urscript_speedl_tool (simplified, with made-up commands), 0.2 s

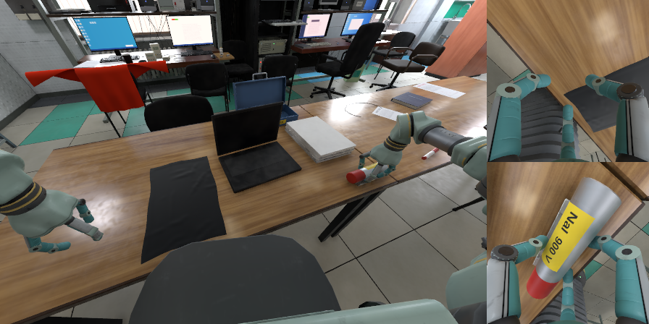R 532 520 448, 0 100 0, 36 0 -93, 64, tips 0 -41 147, 34 20 147, -35 20 147. L -403 415 161, 0 100 0, -31 0 95, 59, tips 0 38 146, 33 -19 146, -33 -19 146. Base. Head -6 45. Camera 1303, 0 71 71, 100 0 0

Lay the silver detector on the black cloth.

right: speedl(in_tool([0.000, 0.000, 0.000, 0.00, 0.00, 0.00]), a=5)
right: rq_move(165)
right: set_thumb([0.000, -0.042, 0.001])
right: set_index([-0.025, -0.015, 0.001])
right: set_middle([0.026, -0.015, 0.001])
left: speedl(in_tool([0.000, 0.000, 0.000, 0.00, 0.00, 0.00]), a=5)
left: rq_move(148)
left: set_thumb([0.000, 0.000, 0.000])
left: set_index([0.000, 0.000, 0.000])
left: set_middle([0.000, 0.000, 0.000])
set_base([0.000, 0.000, 0.00])
set_head([0.00, 0.00])
